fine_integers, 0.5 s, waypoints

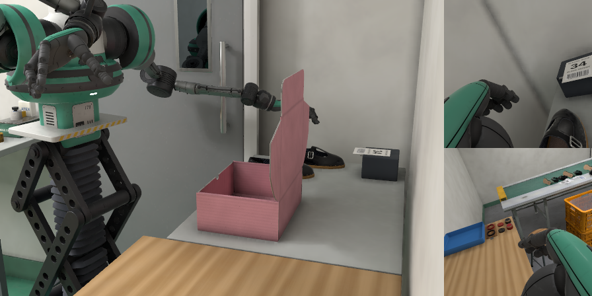R 425 -377 418, 72 -30 -62, -35 -94 5, 96, tips 15 -12 123, 21 106 124, 4 106 125, -13 107 122, -28 104 102. L 435 622 127, 45 17 -87, -64 -62 -45, 89, tips 15 5 124, 21 -100 126, 4 -98 126, -12 -100 122, -28 -98 105. Base. Camera 1083 -966 531, -51 82 -27, 85 52 -1
42515,-37673,41847,26292,-4375,12518,9600,1494,-1204,12306,2112,10565,12424,394,10633,12532,-1255,10669,12163,-2813,10437,10222,43539,62232,12673,-24949,11338,-5020,8900,1546,458,12434,2107,-10046,12552,410,-9839,12558,-1214,-10015,12183,-2800,-9823,10541,0,0,0

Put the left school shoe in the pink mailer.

42511,-37750,41832,26296,-4380,12521,9600,1492,-1200,12307,2112,10562,12425,393,10631,12533,-1256,10666,12164,-2813,10435,10223,40837,56782,13781,-26555,6791,-5260,4493,1526,-2002,12443,2104,-7777,12560,412,-7611,12560,-1208,-7815,12181,-2762,-7870,10933,3,2,-1
